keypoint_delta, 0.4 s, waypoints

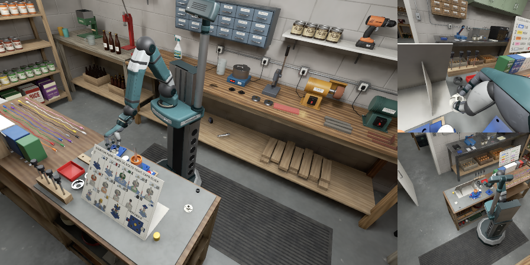R -398 835 869, 16 82 -54, -96 -1 -29, 8, tips 16 29 125, 15 61 126, 7 44 64. Base. Camera 1008, 6 61 79, 100 -9 0

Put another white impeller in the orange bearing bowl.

R611389446518514544541514536t501509498i501492497m500500500
